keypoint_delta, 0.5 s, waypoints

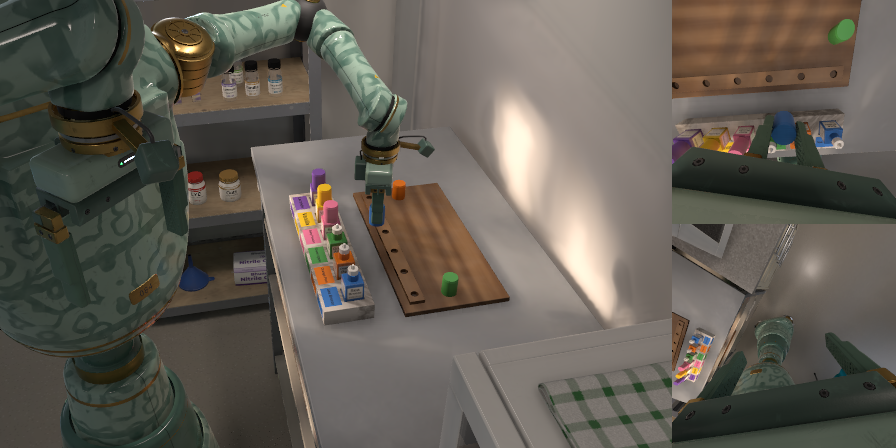R -187 379 476, 0 100 0, -54 0 -84, 110. L 80 734 1052, 0 100 -1, -8 -1 -100, 29. Base. Camera 879, 0 59 81, 100 0 0

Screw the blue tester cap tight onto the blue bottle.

R500500500 L454502395527501512469500485 B500500500
